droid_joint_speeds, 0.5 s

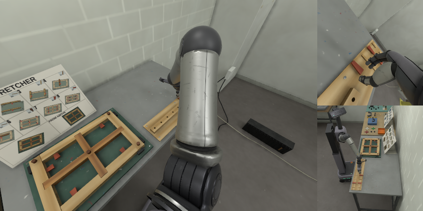R joints 154 40 -46 98 -79 -29 111, 294 -604 67, 0 1 -100, -18 -98 -1, 31, tips 13 18 105, 20 61 105, 6 61 105, -9 33 55. Torso joints 776. Base. Head -56 48. Camera 94 -69 589, 37 -55 -75, -83 -56 0

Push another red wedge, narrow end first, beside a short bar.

[-0.08, 0.07, 0.01, -0.06, -0.04, 0.04, 0.06, 0.62, 0.000, 0.000, 0.000, 0.000, 0.000, 0.000, 0.000, 0.000, 0.000, 0.000, 0.000, 0.000, -0.001, 0.000, 0.000, 0.000, 0.00, 0.00]
